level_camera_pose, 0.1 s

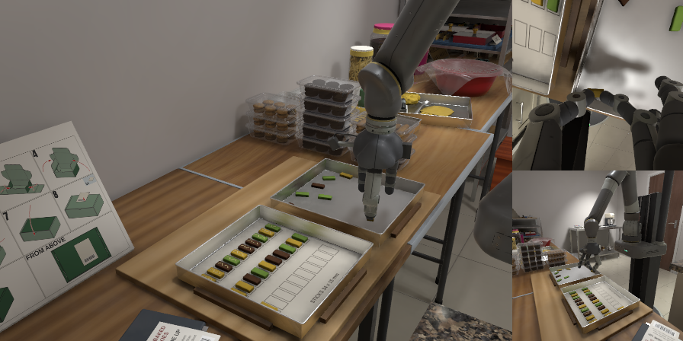R 246 525 925, 0 100 -1, 31 1 95, 8, tips 0 -17 175, 30 97 176, 0 14 177, -30 100 174. Camera 608, 0 43 90, 100 1 0
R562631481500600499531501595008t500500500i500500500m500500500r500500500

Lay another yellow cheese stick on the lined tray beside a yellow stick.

R554627473500600499515501599000t500504498i500499501m500494498r500498500
